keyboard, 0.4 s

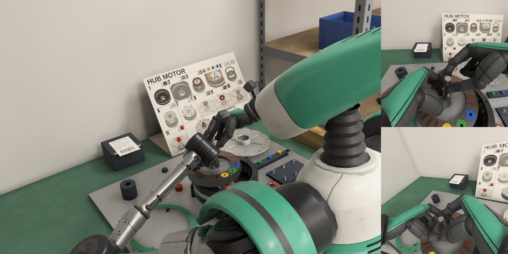R 9 550 920, -53 67 -52, -69 1 72, 8, tips 14 34 124, 22 57 126, 7 58 125, -10 43 56, -22 41 51. L 7 596 914, 44 79 43, 69 0 -72, 13, tips 15 -33 124, 23 -62 125, 3 -61 125, -10 -43 56, -22 -42 51. Base. Camera 742, -4 46 88, 100 9 0

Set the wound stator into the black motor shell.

R> d3 r2 w1 x8 L> d2 r1 w1 x13
